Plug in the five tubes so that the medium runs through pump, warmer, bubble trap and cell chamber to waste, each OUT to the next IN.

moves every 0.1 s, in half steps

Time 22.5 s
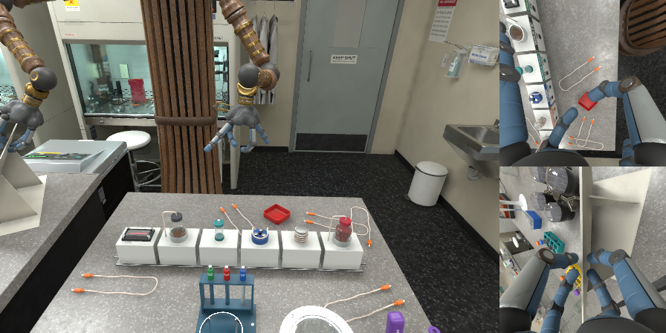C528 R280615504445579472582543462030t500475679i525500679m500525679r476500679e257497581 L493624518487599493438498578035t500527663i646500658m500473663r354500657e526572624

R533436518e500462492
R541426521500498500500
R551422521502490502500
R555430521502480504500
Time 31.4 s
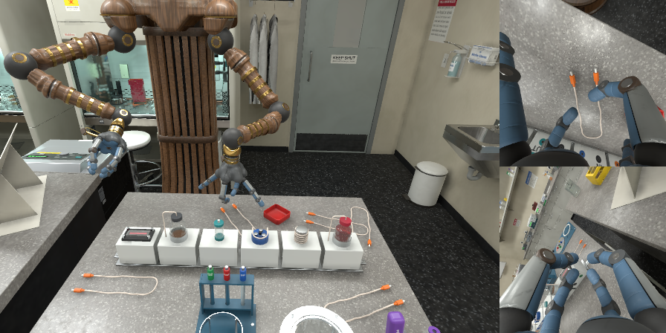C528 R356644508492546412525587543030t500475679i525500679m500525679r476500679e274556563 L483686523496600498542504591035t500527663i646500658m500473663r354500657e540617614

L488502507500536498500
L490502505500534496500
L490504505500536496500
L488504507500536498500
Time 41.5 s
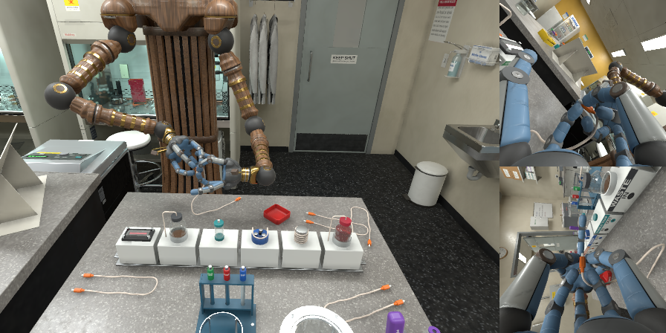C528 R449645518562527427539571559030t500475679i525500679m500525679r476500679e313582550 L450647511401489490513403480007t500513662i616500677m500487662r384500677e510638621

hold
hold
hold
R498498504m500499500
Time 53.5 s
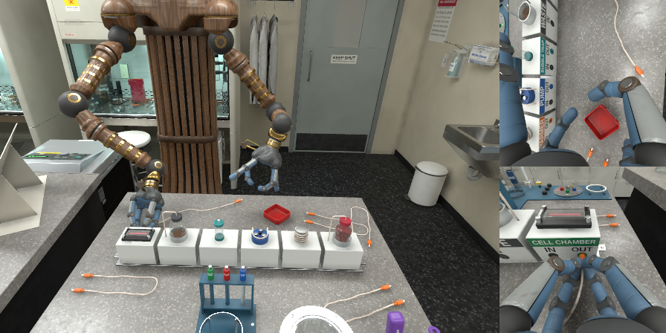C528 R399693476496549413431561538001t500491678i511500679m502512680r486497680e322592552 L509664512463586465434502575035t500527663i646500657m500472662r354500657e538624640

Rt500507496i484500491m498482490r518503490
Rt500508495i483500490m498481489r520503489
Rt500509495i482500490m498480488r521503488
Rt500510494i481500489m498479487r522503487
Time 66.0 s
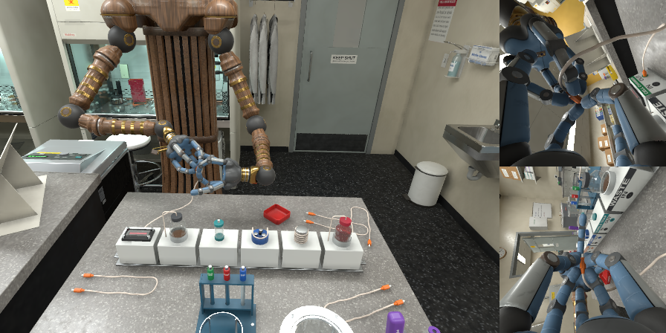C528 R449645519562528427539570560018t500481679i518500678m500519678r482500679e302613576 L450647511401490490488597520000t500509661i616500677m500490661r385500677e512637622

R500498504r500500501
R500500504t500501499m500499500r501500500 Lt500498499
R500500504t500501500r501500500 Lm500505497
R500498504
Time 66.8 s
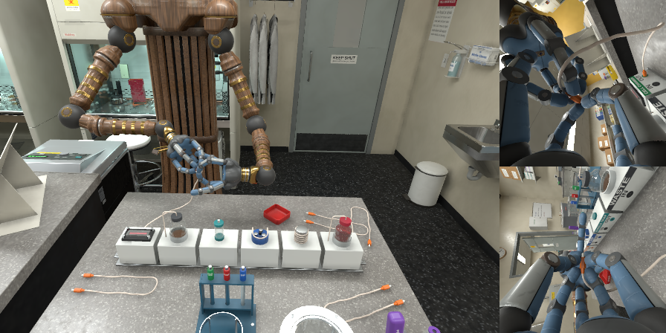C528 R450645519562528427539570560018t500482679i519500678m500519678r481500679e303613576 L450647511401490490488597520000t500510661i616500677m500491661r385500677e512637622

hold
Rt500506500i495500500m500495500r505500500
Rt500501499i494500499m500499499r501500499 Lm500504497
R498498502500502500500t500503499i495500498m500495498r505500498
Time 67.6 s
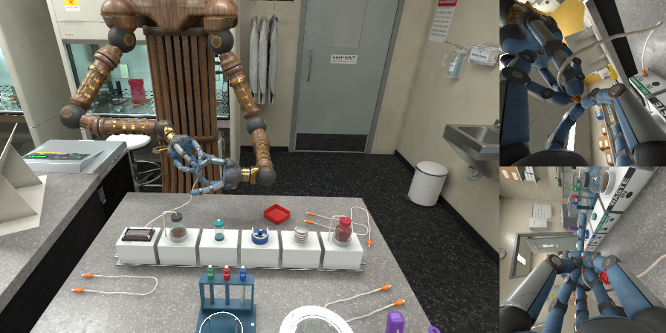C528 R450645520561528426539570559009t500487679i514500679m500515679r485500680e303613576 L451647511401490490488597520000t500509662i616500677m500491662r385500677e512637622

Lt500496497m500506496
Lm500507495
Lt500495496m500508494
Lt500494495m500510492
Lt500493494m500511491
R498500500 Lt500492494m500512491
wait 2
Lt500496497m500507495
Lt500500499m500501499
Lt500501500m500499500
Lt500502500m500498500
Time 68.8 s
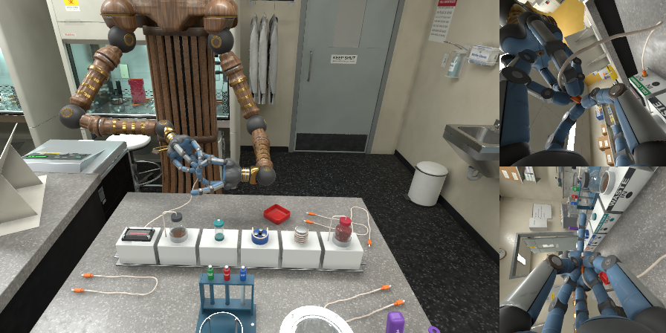C528 R450645519561528426539570559009t500487679i514499679m500515679r485500680e303613576 L450647511401490490488597520000t500510662i616500677m499490662r385500677e512637622

Lt500503500m500497500
Lt500503500m500496500
Lt500509501i511500494m500492501r488500494
Rt500506497i491500495m500489495r511501495 Lt500516501i520500489m500487501r481500489
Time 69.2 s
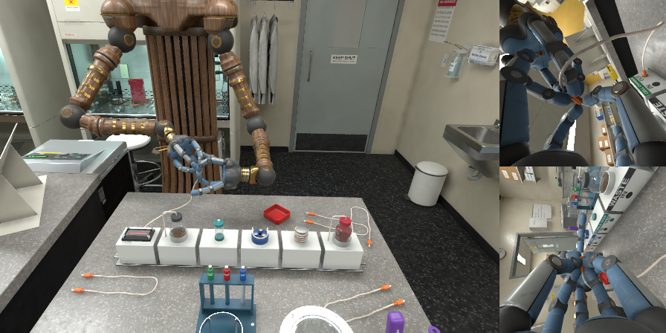C528 R450645519561528426539570559008t500487679i513500679m501515679r485499679e303613576 L450647511401490490488597520012t500516662i620500674m499485662r379500675e512637622

Rt500507497i490500495m499488494r512501494 Lt500516501i520500488m500487501r480500488
Rt500507496i489500494m499487493r513501493 Lt500508500i515500490r482500488
Rt500508495i488500493m499486492r514501492 Lt500502500i512500491r488500491
Lt500499500r491500493
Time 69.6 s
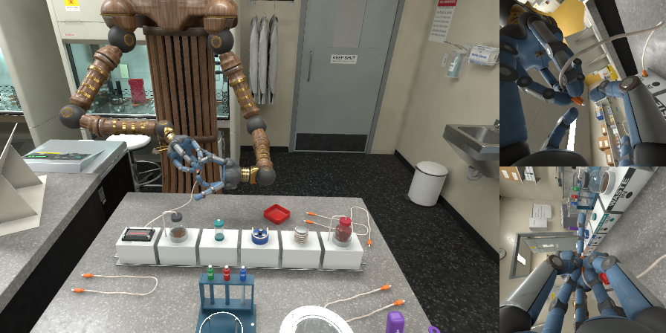C528 R450645519561528426539570559007t500488678i512500678m501515680r486499680e303613576 L450647511401490490488597520035t500528662i639500663m499474663r359500662e512637622

Li506500495
Li503500497
L510500503i502500498r499500499
L536502506
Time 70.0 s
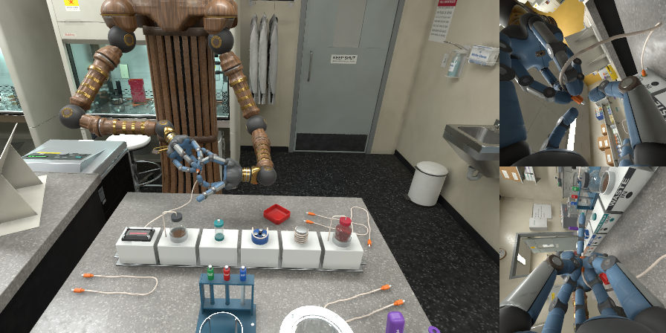C528 R450645519561528426539570559006t500489678i511499678m501515679r486499679e303613576 L451647511401490490488597520035t500527663i645500658m499473663r354500658e512637622

L563502508
L581500509504500496500e540480494
R498504500498500502500 L583496507509498489500e550474499
R498514492497500508500 L568490504517496481500
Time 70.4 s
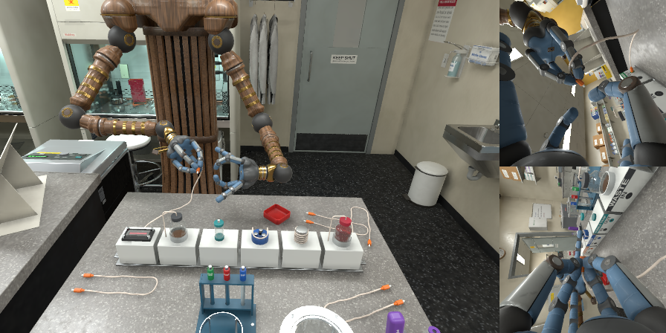C528 R450646519561529426538572559006t500489678i511499678m501515679r486499679e303613576 L470648513401496488493597525035t500527663i645500658m499473663r354500657e519634623

R495526484493502514500 L552484503525494476500
R493536478491504523500 L542480499527492476500
R491538479490504529500 L536478498525490476500
R493536476490504531500 L534476496522490475500e549470511
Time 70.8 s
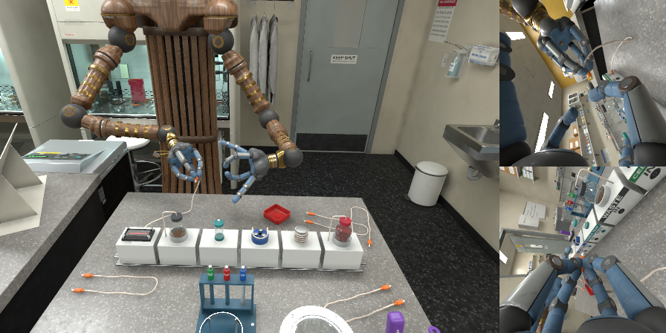C528 R448654514553534422525581552006t500489678i511499678m501515679r486499679e308611572 L480645512403517482508590544035t500527663i645500658m499473663r354500657e528630627

R495536478490504533500 L530476494523490477500e551466507
R495534480492504535500 L526474494525488476500
R493532480492504535500m499485492 L522472495525486476500
R493530482492502535500 L520470495523484479500
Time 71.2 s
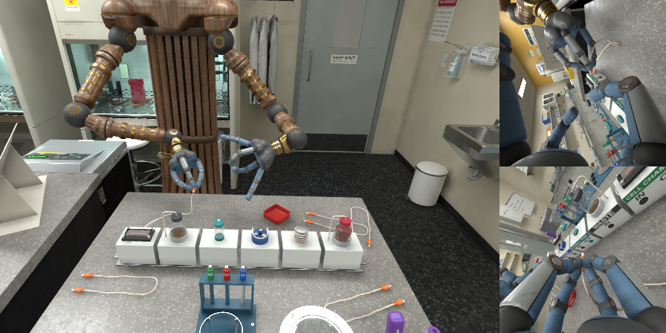C528 R447663508542540419504589546006t500489678i511499678m501515679r486499679e316607564 L486640510410538478517577561035t500527663i645500658m499473663r354500657e539622629

R495528484494502534500 L520468493521484479500
R495528482496502534500 L518470493521484479500
R495530482496502534500 L517470491521482479500
R495530482496500534500 L518470493521480479500
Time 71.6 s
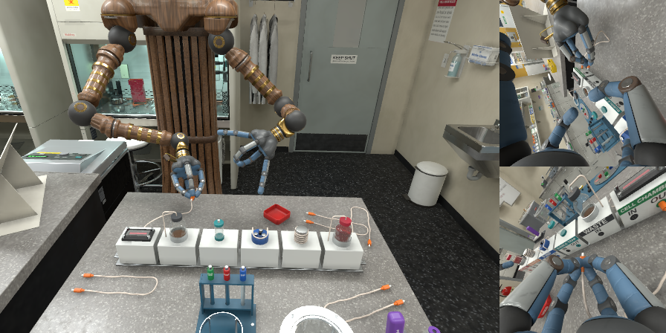C528 R446670504530546416481589542006t500489678i511499678m501514680r486499679e325603558 L491634507421556474520562576035t500527663i645500658m499473663r354500657e547614629

R495528480498500534500 L518468493519480477500e543446485
R493528480498500536500 L515468491519478477500e541444481
R495530480500500536500 L517468491519478479500e537446478
R495530478502500534500 L517468491517478481500e533446476
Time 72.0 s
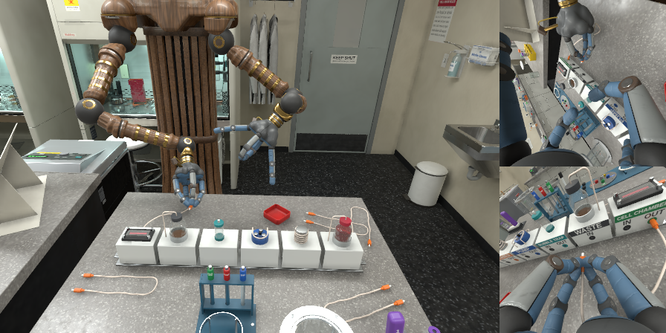C528 R445677499517552416457581541006t500489678i511499678m501514679r486499679e336599554 L496628505437572472515547587035t500527663i645500658m499473663r354500657e556602626

R495530476502498534500 L519466491517476479500
R494532472502498534500 L521464489515476479500
R494534468502498534500 L519464489513478481500
R496534464504498534500 L521466491511480483500
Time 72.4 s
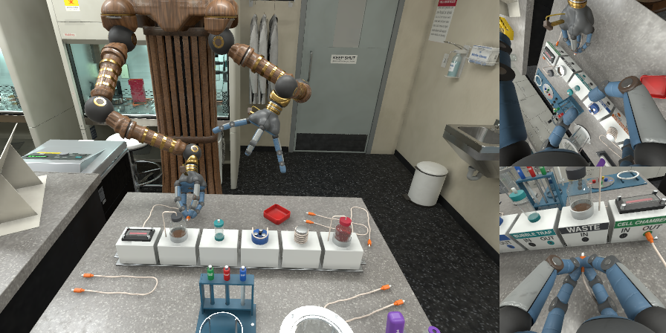C528 R444684493506555417439568541006t500489678i511499678m501514680r486499679e348596551 L501622502451582471506536593035t500527663i645500658m499473663r354500657e563589620

R495534458506498528500t500508496i488501493m499485491r515501491 L519468491509482485500
R495532454503500514500 L517472491507486488500
R495526458500500504500i489501494m499486492r514501492 L512478495503490492500
R496516468t500509495i487501493m499484491r516501491 L502488500
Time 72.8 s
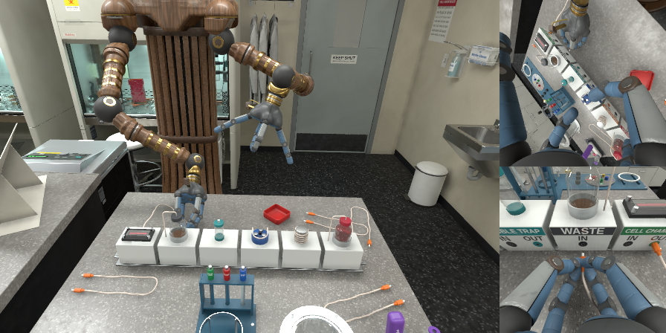C528 R443692483498557418430558542006t500489678i511499678m501514679r486499679e356596552 L506617500462588471498531595035t500527663i645500658m499473663r354500657e565581616

R497508478t500510494i486501491m499482489r518501489 L500494502500500498500
Rt500508496i489501494m499486492r514501492
hold
hold
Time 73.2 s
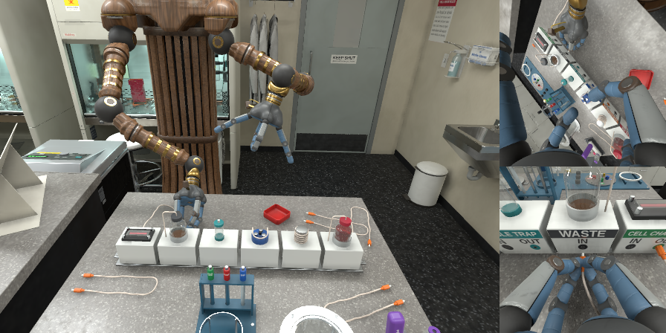C528 R443693480498557418430559542006t500489678i511499678m501514679r486499679e357596552 L506616500463588471498531595035t500527663i645500658m499473663r354500657e566581616

hold
R498498494
R497496488498498500500
R497496488
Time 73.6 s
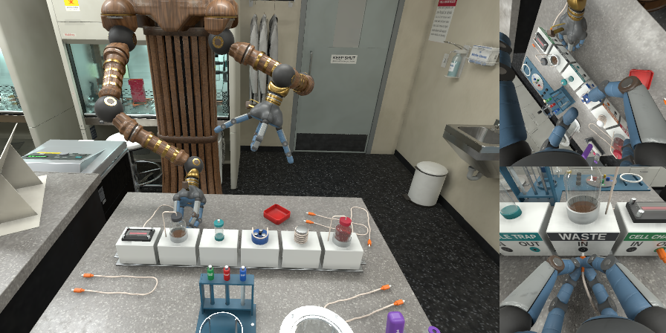C528 R443693478499556417430559541006t500489678i511499678m501514679r486499679e357596552 L506616500463588471498531595035t500527663i645500658m499473663r354500657e566581616

R498498492
R498498492
R498496492
R497496490
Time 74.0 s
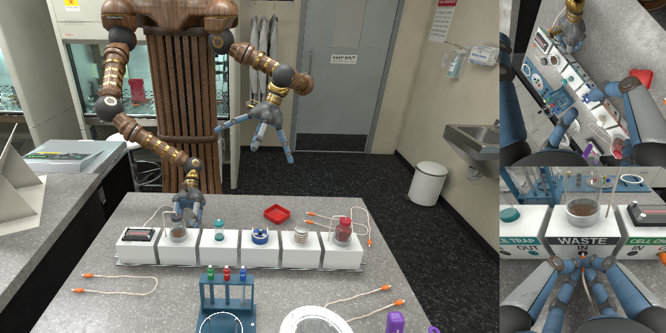C528 R443693476499556417430559541006t500489678i511500678m501514679r486499679e358595552 L506616500463588471498531595035t500527663i645500658m499473663r354500657e566581616

R495496490
R495496490t500508495i488500493m499484491r515501491
Rt500509495i487500492m499482490r517501490
hold
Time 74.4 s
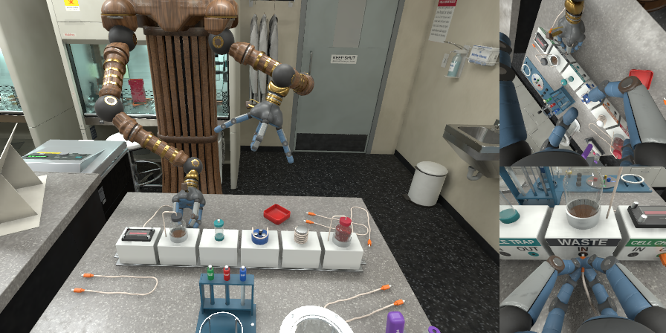C528 R443693475499557418430559541005t500490678i510500678m500515680r486500679e358595552 L506616500463588471498531595035t500527663i645500658m499473663r354500657e566581616

Rm500483490
Ri487500492m500482490r518500490
R495496490t500509494i486500491m500481489
R495496484t500505497i492500495m499487493r512500493
R493494480t500503498i495500497m500490495r509500495
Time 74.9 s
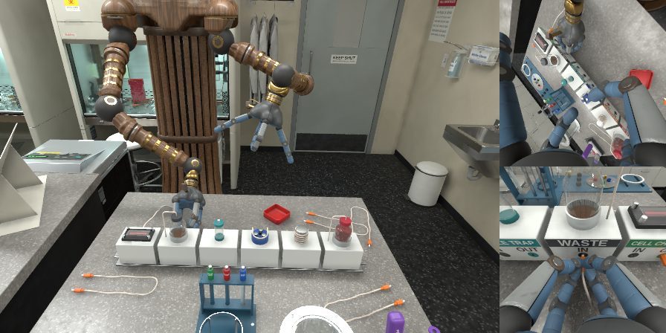C528 R443693474499557418430559541005t500490678i510500677m500515680r486500679e358595552 L506616500463588471498531595035t500527663i645500658m499473663r354500657e566581616

R493494478m500490495
R493494476
R490492473
R490492469
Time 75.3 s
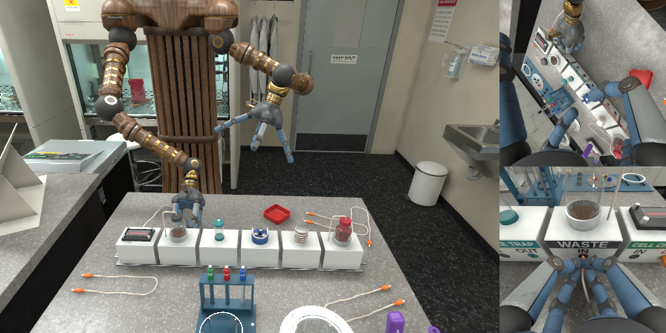C528 R443692474500557418430558541006t500491677i510501677m498516680r484501680e358595551 L506616500463588471498531595035t500527663i645500658m499473663r354500657e566581616

R490492467
hold
R490492471
R493496482t500503499i495498498m502486494r514499494
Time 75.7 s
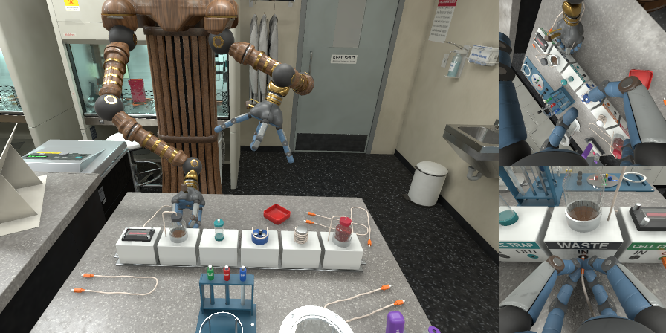C528 R443692473500558418430558541007t500491677i509502676m498517680r483501680e358595551 L506616500463588471498531595035t500527663i645500658m499473663r354500657e566581615

R496498494t500504498i493498497m502485493r515499493 L496500500
R496498502i494498497m502486493
R498498506t500503498i496499497m502489494r512500494
R498498506t500504498i495499497m501488494
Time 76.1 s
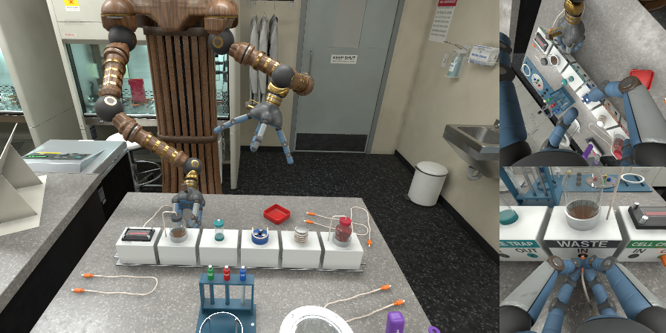C528 R443693474499557418430559541006t500490678i510500677m499515680r484499680e358595552 L506617499463588471498531595035t500527663i645500658m499473663r354500657e565581615

Ri493500496m501487493r513501493
Rt500506497i492500496m500486493r514501493
R498498502t500507496i491500495m500485492r515501492
R498498500i490500494m500484491r516501491
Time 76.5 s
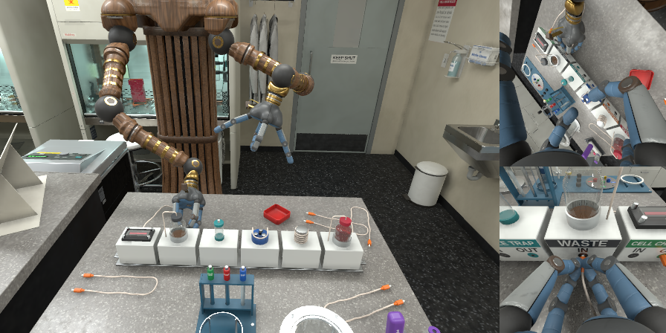C528 R443693474499556417430559541005t500490678i510500677m500515680r485499680e358595552 L506616500463588471498531595035t500527663i645500658m499473663r354500657e566581616

R498498496t500508495i489500493m500483490r517501490 L498498502
R495496490t500509495i488500493m500482490r518501490
R495496484t500506497i492500496m500486493r514501493
R493494480t500503499i496500498m500490495r510501495
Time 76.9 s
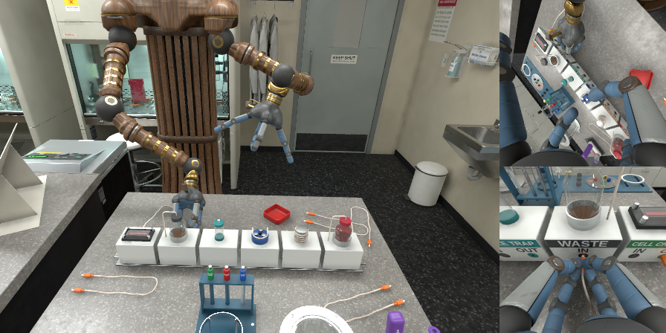C528 R443693474499557418430559541005t500490678i510501677m500515680r485500680e358595552 L506616500463588471498531595035t500527663i645500658m499473663r354500657e566581616

R492494474
R490494471t500503498r511500494
R490492467
R490492463
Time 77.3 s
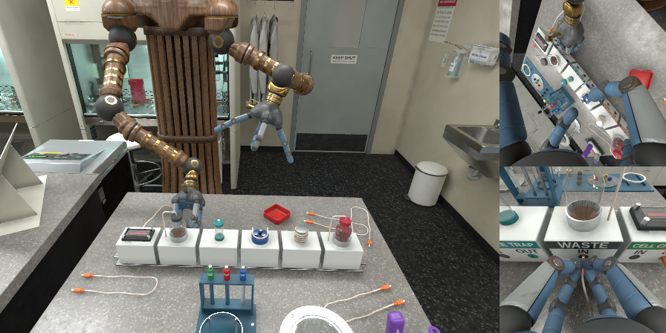C528 R443693473500558418430558541007t500491677i509502677m498517681r483501680e358595552 L506616500463588471498531595035t500527663i645500658m499473663r354500657e566581616

R488490463i495498498m502487494r513499494
Rt500503498i494497497m502485493r515499493
R490492465t500504498i493497496m503484492r516499492
Rt500505497i492497495m503483491r517499491
R490492467t500506497i491497495m503482491r519498491
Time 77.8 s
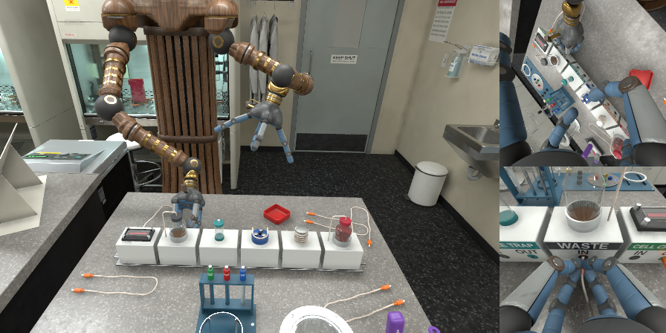C528 R443692473500558419430558542007t500491677i509503677m497518680r482502680e358595551 L506616500463588471498531595035t500527663i645500658m499473663r354500657e565581615

R490494475t500507496i489497494m503481490r520498490
R491494485i488497493m503479489r521499489
R494496492t500508496r521499489
R496496498t500504498i494497496m502486493r515499493
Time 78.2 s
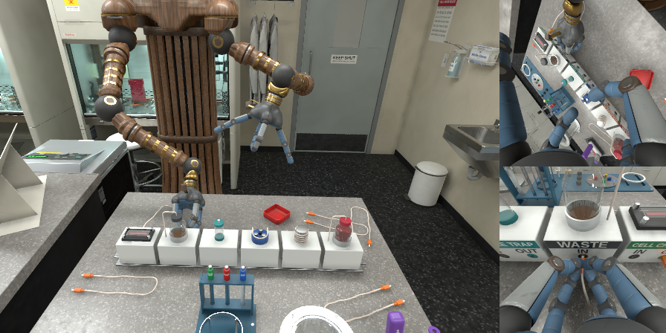C528 R443693474499557418430558541006t500490678i509502677m498516680r484500680e357595551 L506616499463588471498531595035t500527663i645500658m499473663r354500657e565581615

R496496498t500503499i496498498m502489495r512500495
Rr512500494
hold
R496496496
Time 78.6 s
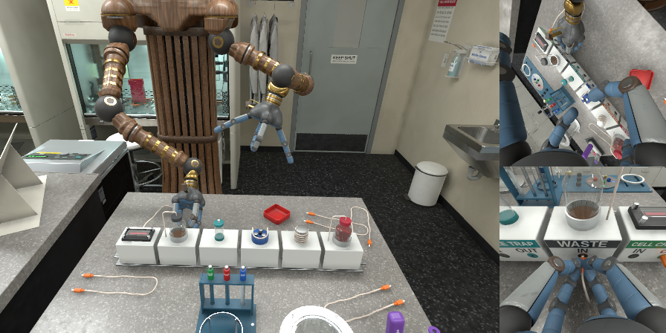C528 R443693474499557418430559541006t500490678i510502677m499516680r484500680e357595552 L506616500463588471498531595035t500527663i645500658m499473663r354500657e566581616

R498498502500500500500
hold
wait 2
R498498502
hold
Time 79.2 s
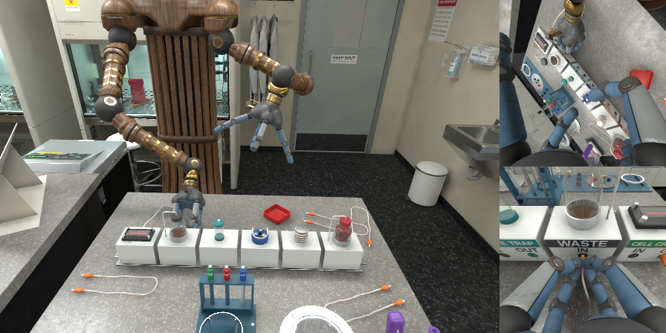C528 R443693474499557418430559541006t500490679i510501677m500515680r484499680e357595552 L506616500463588471498531595035t500527663i645500658m499473663r354500657e566581616

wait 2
Rt500504497i495499497m500489494
R498496500t500503498i496499498m500491495r510501495
R496496498498500500500t500498499i502499500m500497497r504501497
Rt500492500i508499501m500503498r498501498
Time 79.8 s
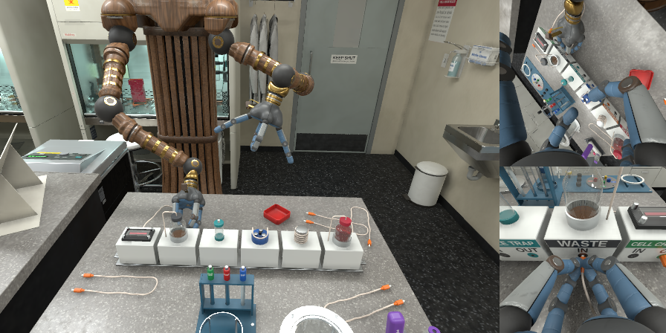C528 R443692474499556417430559541007t500489678i510501677m500516680r484499680e357596552 L506616500463588471498531595035t500527663i645500658m499473663r354500657e566581616

R496498500500502500500t500491501i510499502m500504499r496501499
R498498502t500493501i510499502m500504500r496501499
R498498506502500502500i505500501m500503500r496500500
R498498506i501500500m500501500r499500500
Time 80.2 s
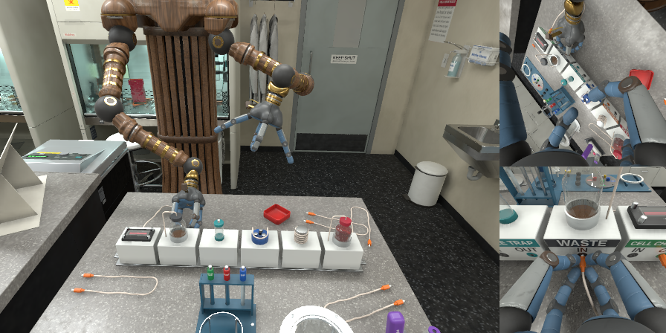C528 R442692474498557418430558542020t500480679i520500679m500520679r480500679e358595552 L506616500463588471498531595035t500527663i645500658m499473663r354500657e566581616

R498498506
hold
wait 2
Rt500505500i495500500m500495500r505500500
hold
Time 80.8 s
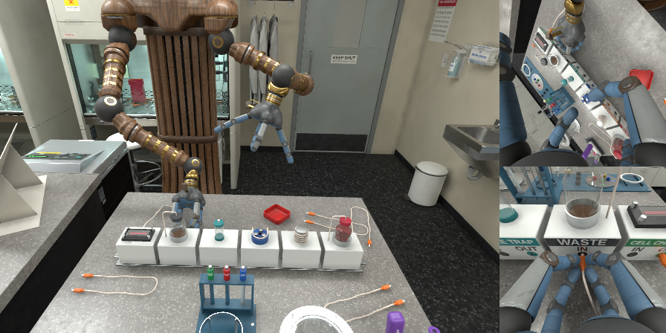C528 R443693475498557418430558542019t500481679i519500679m500519679r481500679e358595552 L506616500463588471498531595035t500527663i645500658m499473663r354500657e566581616

Rt500505500i495500500m500495500r505500500
Rt500505500i494500500m500495500r506500500
Rt500505500i494500500m500499500r501500500
Rt500505499i494500499m500500499r500500499
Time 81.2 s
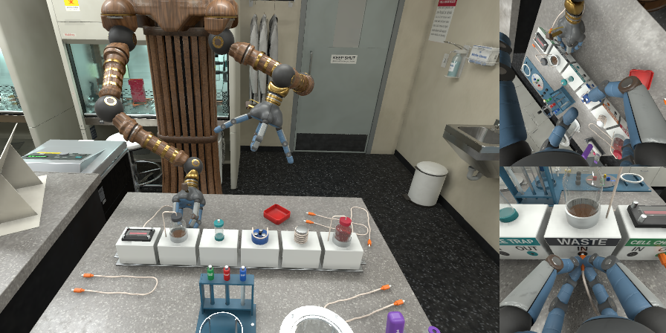C528 R443693475498557418430558542009t500487680i513500680m500516680r485500680e358595552 L506616500463588471498531595035t500527663i645500658m499473663r354500657e566581616

Ri494500496m500492496r508500496
Rt500509494i486500491m500483491r517500491
Rt500512493i482499489m500479489r521500489
hold
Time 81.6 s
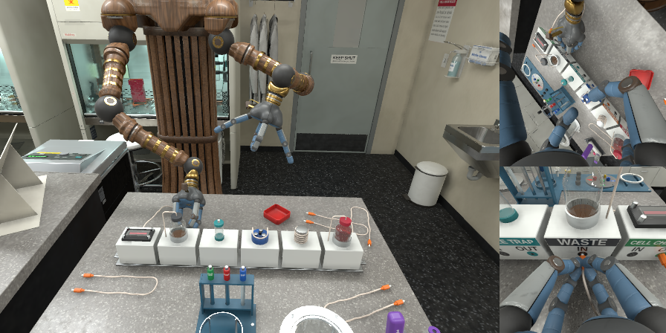C528 R443693475498557418430558542005t500489678i511500678m501514679r487499679e358595552 L506616500463588471498531595035t500527663i645500658m499473663r354500657e566581616

hold
Rt500511493i483500489m499480489r520501489
Ri484500490m499482489r519501489
Ri483500489m498481488r520502488
Rt500512493i481500488m498479487r521503487
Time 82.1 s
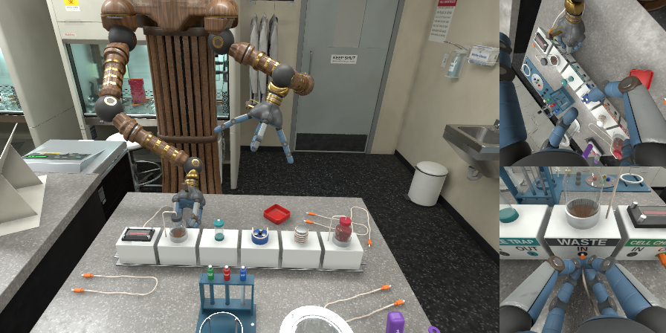C528 R443692475498557418430558541002t500491677i510500678m503512679r488497679e358595552 L506616500463588471498531595035t500527663i645500658m499473663r354500657e566581616

Rt500513492i479500486m497477486r523503485
Rt500514491i478500485m497476484r524503484
Rt500513492i479499486m497477486r523503485
Rt500509494i484499490m497483489r518503489
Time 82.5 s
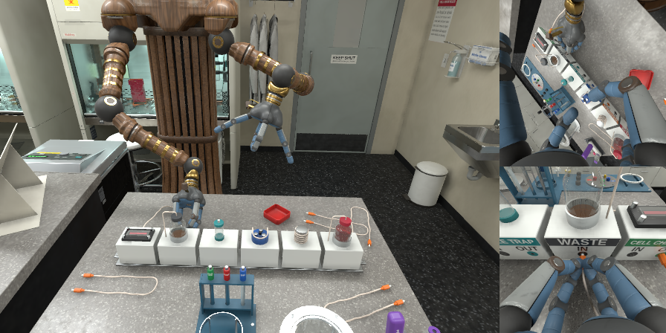C528 R443693475498557418430558541002t500491678i510501678m503512679r488498679e358595552 L506616500463588471498531595035t500527663i645500658m499473663r354500657e566581616

R498498498t500510494i483499490m497482489r519503489
R498498492t500511493i482499488m497480488r520502487
R495496486t500507496i487500492m497485491r515503491
R493494482t500503499i493499497m497491496r510502495
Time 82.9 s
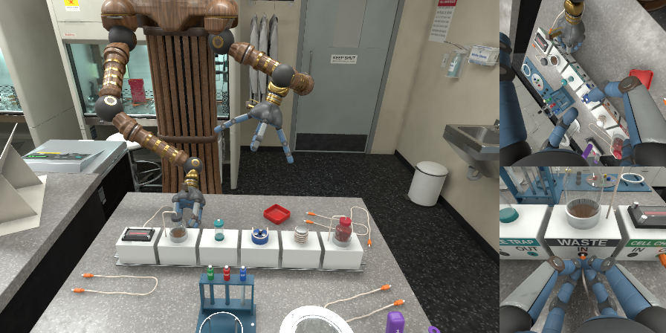C528 R443692475499558418429557542002t500491677i509501678m502513679r487498679e358595552 L506616500463588471498531595035t500527663i645500658m499473663r354500657e566581616

R493494476500502500500t500502499i494499497m497492496r509502495
R492494472
R492494468r510501495
R490492467
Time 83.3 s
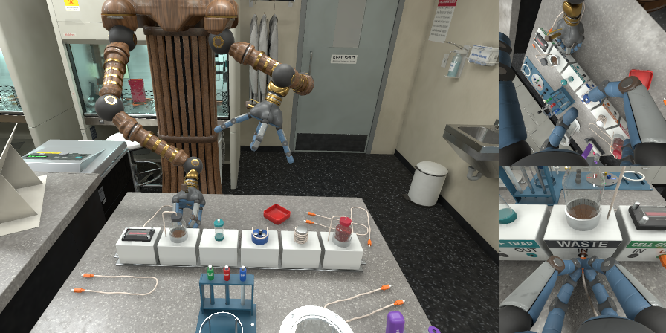C528 R443692474498559419429557543005t500491678i510502678m501515680r485500680e358595552 L506616500463588471498531595035t500527663i645500658m499473663r354500657e566581616

R490492465
hold
hold
R488494463
hold
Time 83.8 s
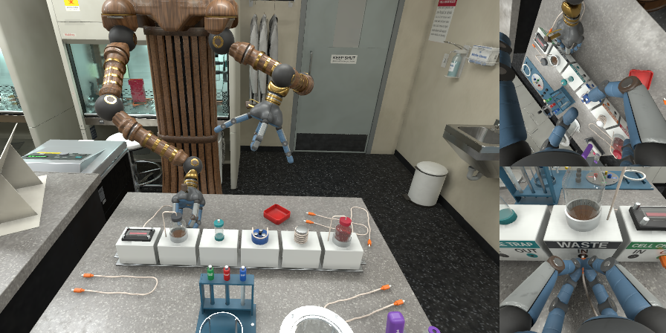C528 R443692474499560420429556543006t500491678i510502678m500516680r485501680e358595551 L506616500463588471498531595035t500527663i645500658m499473663r354500657e565581615

R488492461
hold
R498500500500500500500
hold
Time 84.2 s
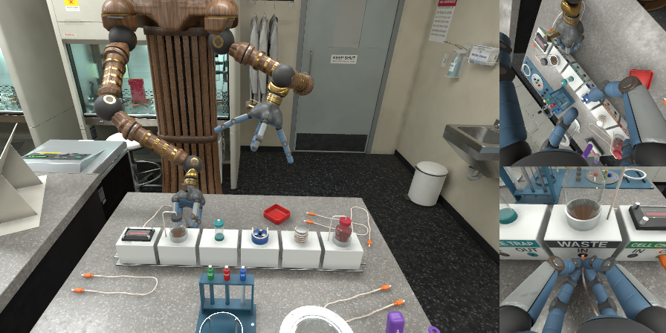C528 R443692474499561421429556544005t500490678i510502678m501514679r486499680e357594551 L506616500463588471498531595035t500527663i645500658m499473663r354500657e565581615

hold
hold
hold
R495492490508500500500
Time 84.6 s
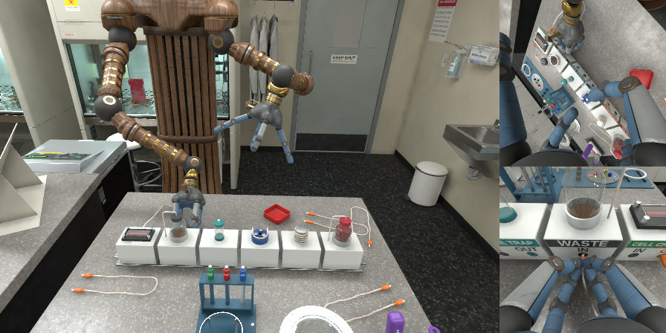C528 R443693474499561421429555544005t500490678i510501678m502514679r486499680e357595551 L506616500463588471498531595035t500527663i645500658m499473663r354500657e566581615

R495488488520500499500
R495486486528500498500
R497484486532500498500
R497482486530502498500
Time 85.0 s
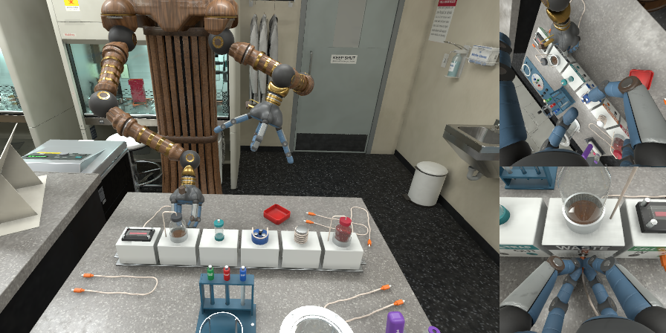C528 R443691474499577436430545555005t500490678i510501678m501515680r486499680e355590548 L506616500463588471498531595035t500527663i645500658m499473663r354500657e566581616

R497484486526500498500
R497490488516500499500
hold
hold
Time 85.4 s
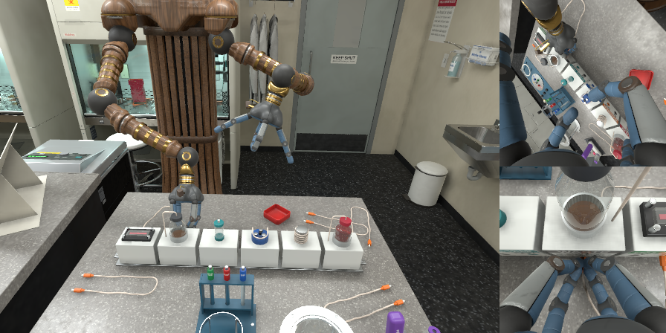C528 R443690473499583444430539559005t500490678i510502678m501515680r486499680e355587547 L506616500463588471498531595035t500527663i645500658m499473663r354500657e566581616

hold
hold
R498498502500500500500
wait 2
Rm499490495
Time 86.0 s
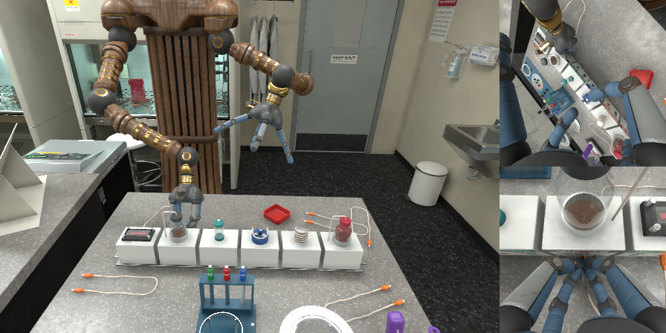C528 R443690474499583445430539560005t500490678i510501678m501514680r486498680e355587547 L506616500463588471498531595035t500527663i645500658m499473663r354500657e566581616

hold
Ri494499496r509502495
Rt500499499i499499498m499496496r504502496
R498498500498500500500t500492500i507499499m499503498r496502498
Rt500489501i511499501m499507499r492502499
R498498502496500498500m499507500r492502500
